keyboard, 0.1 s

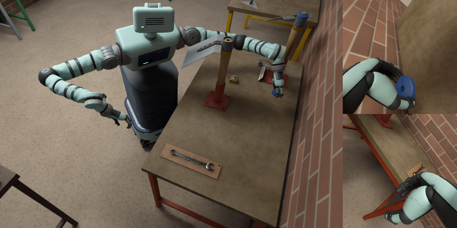R -264 911 665, 0 100 1, 98 0 -19, 40, tips 12 13 104, 18 65 105, 3 65 105. L 523 867 827, 23 97 0, 0 0 100, 43, tips 13 -11 105, 18 -66 105, 3 -67 105. Base. Camera 1657, -2 78 62, 100 3 0

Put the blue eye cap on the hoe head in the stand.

L> a12 r12 w8 x15
